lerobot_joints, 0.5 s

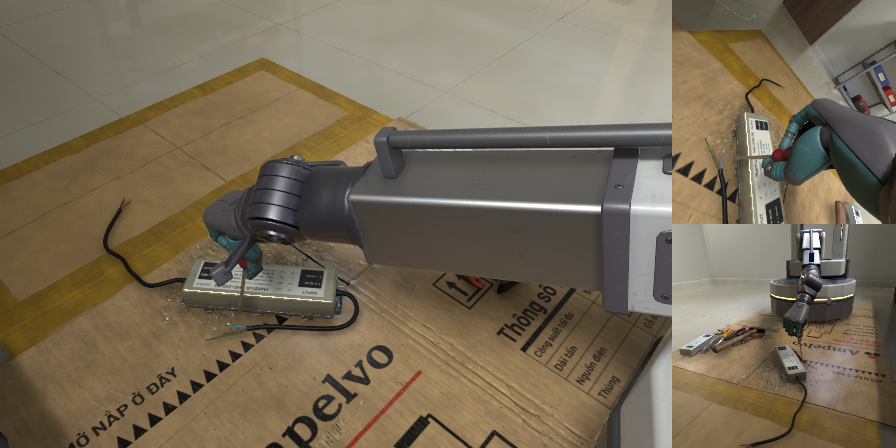R joints -17 72 170 -33 -36 35, 774 159 120, 11 -16 -98, 99 0 11, 3, tips 23 20 122, 21 40 99, 7 34 98, -8 26 74, -17 29 64. Torso joints 10. Camera 325 434 655, 51 -53 -68, -72 -69 0
{"j1.pos": -16.6, "j2.pos": 71.8, "j3.pos": 170.4, "j4.pos": -33.0, "j5.pos": -35.8, "j6.pos": 34.6, "grip.pos": 3, "thumb_x.pos": 23.4, "thumb_y.pos": 19.5, "thumb_z.pos": 122.2, "index_x.pos": 20.6, "index_y.pos": 39.7, "index_z.pos": 99.3, "middle_x.pos": 7.4, "middle_y.pos": 34.4, "middle_z.pos": 98.1, "ring_x.pos": -7.8, "ring_y.pos": 25.7, "ring_z.pos": 74.2, "little_x.pos": -16.6, "little_y.pos": 29.1, "little_z.pos": 64.3, "t1.pos": 10.2}

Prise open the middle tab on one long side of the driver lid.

{"j1.pos": -16.4, "j2.pos": 71.5, "j3.pos": 170.3, "j4.pos": -32.0, "j5.pos": -34.8, "j6.pos": 32.8, "grip.pos": 0, "thumb_x.pos": 25.5, "thumb_y.pos": 37.1, "thumb_z.pos": 117.9, "index_x.pos": 20.4, "index_y.pos": 34.9, "index_z.pos": 95.5, "middle_x.pos": 9.3, "middle_y.pos": 28.8, "middle_z.pos": 89.8, "ring_x.pos": -6.9, "ring_y.pos": 26.1, "ring_z.pos": 71.9, "little_x.pos": -16.5, "little_y.pos": 29.1, "little_z.pos": 64.3, "t1.pos": 10.3}
